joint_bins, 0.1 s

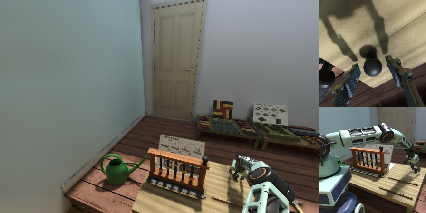R joints 59 85 32 46 -51 32 23, 561 -568 241, 29 -31 -90, 73 68 0, 61. Torso joints 459. Base. Camera 13 124 1066, 93 -11 -34, -12 -99 0

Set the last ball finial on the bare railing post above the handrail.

128 128 128 127 128 128 128 112 128 128 128 128
